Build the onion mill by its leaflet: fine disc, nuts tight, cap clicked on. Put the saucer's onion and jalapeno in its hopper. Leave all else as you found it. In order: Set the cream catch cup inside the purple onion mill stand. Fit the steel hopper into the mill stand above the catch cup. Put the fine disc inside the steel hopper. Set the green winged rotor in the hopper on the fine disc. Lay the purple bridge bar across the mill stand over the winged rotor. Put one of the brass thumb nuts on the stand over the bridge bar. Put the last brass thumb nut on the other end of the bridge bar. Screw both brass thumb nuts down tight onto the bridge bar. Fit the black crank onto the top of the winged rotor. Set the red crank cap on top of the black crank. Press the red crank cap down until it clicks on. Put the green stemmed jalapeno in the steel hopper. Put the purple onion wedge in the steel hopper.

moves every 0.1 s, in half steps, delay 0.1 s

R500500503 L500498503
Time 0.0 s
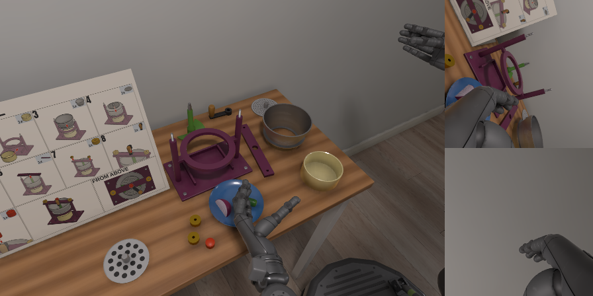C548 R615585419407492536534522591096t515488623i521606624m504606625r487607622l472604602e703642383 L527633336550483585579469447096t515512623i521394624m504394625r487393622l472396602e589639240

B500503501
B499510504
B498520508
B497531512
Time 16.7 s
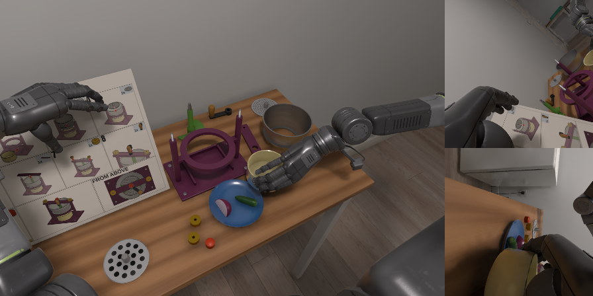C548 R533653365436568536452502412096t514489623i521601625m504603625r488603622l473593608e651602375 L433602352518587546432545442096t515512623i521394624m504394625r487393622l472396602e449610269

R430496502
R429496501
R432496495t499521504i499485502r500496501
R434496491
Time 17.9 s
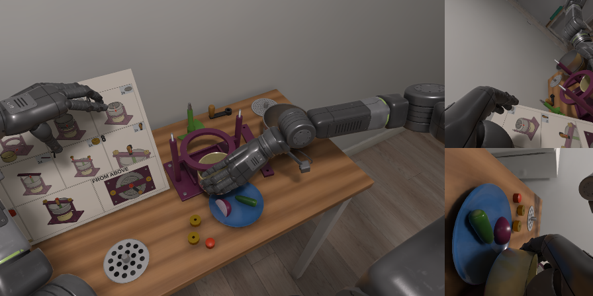C548 R503653363436567537452502412096t515490624i521601625m504603625r488602622l473593608e619609380 L433602352518587546432545442096t515512623i521394624m504394625r487393622l472396602e449610269

hold
hold
R504496499
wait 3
R503502500
R501508502500502503500
R501512502
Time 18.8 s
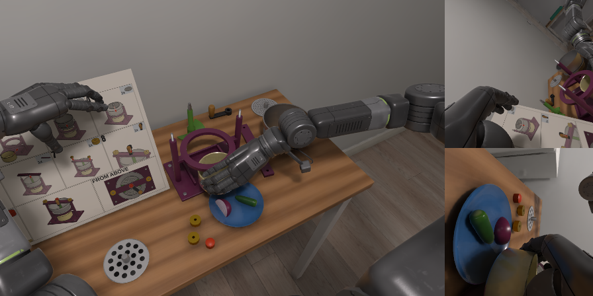C548 R503653363436567537452502412096t515490624i521601625m504603625r488602622l473593608e620609380 L433602352518587546432545442096t515512623i521394624m504394625r487393622l472396602e449610269

R501512502500502503500
hold
R503502500
Rt500520504m501489501
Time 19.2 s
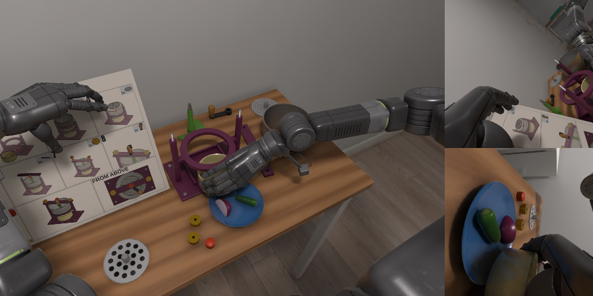C548 R503656364435566537451501413096t514490624i521601625m504603625r488602622l473593608e620611379 L433602352518587546432545442096t515512623i521394624m504394625r487393622l472396602e449610269

hold
hold
R503496500
hold
hold
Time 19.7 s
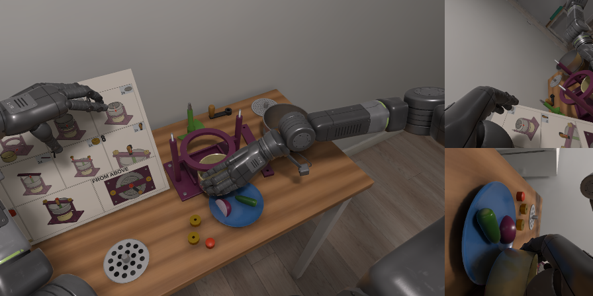C548 R503656364435567537451501413096t515489624i521601625m504603625r488602622l473593608e620611379 L433602352518587546432545442096t515512623i521394624m504394625r487393622l472396602e449610269

R502498499
R502496499
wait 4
R503500500t500510502i499492501m500494500r500498500l500501500
R503502500498500501500t499500500i499500500m500499500r499500500l500501500
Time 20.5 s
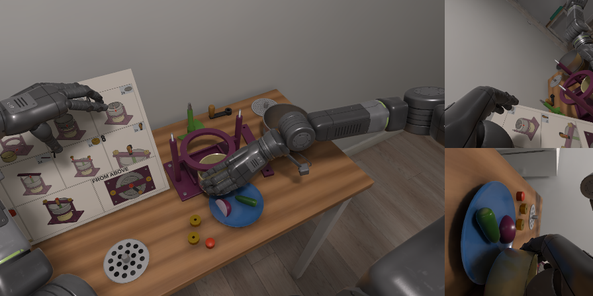C548 R503655364435567537451501413096t515489624i521601625m504603625r488602622l473593608e620610379 L433602352518587546432545442096t515512623i521394624m504394625r487393622l472396602e449610269

R503502498497502502500t500499499i500501500m500501500r500501500
R503500498t500499499i500502500m500502500r500502500l500501500
R503498498498502501500t500499499i501502500m500503500r501503500l500503499
R504496499498502501500t500497499i500503500r500503500l500503499
